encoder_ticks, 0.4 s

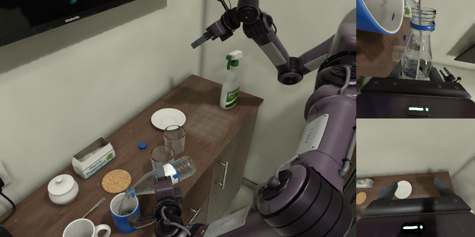R joints 38 6 -34 117 2 -105 -148, 566 -43 350, 74 2 -67, 2 -100 -1, 99. L joints 81 95 -142 93 44 45 -12, 419 408 123, 72 -67 -18, 15 -10 98, 60. Torso joints 747. Camera 75 795 757, 45 -63 -63, -81 -58 0
2485,2121,1659,3378,2071,858,369,99,2974,3124,432,3108,2549,2557,1914,60,747

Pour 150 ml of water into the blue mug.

2483,2122,1658,3379,2072,860,370,99,2960,3117,441,3102,2563,2558,1935,50,748
